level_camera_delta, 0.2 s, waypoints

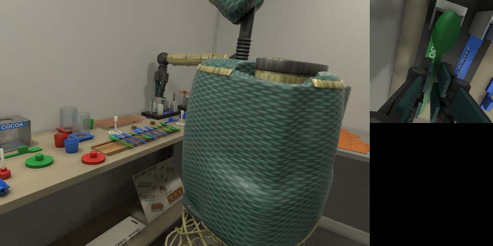R -145 270 1634, -5 100 -8, 83 0 -55, 10. Base. Camera 404, 3 26 96, 99 -10 0

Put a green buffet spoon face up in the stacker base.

R500513500500500500497 B500500500
